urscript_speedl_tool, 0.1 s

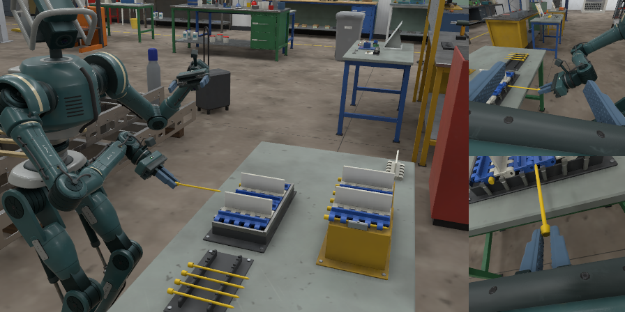R -185 645 1352, 79 54 -30, -35 0 -94, 11. L -164 390 1620, -16 11 -98, -96 22 19, 110. Base. Camera 709, 1 37 93, 100 -2 0

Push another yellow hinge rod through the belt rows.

speedl(in_tool([-0.037, -0.149, 0.033, 0.00, 0.00, 0.00]), a=5) # right
rq_move(255) # right
speedl(in_tool([0.000, 0.000, 0.000, 0.00, 0.00, 0.00]), a=5) # left
rq_move(0) # left
set_base([0.000, 0.000, 0.00])
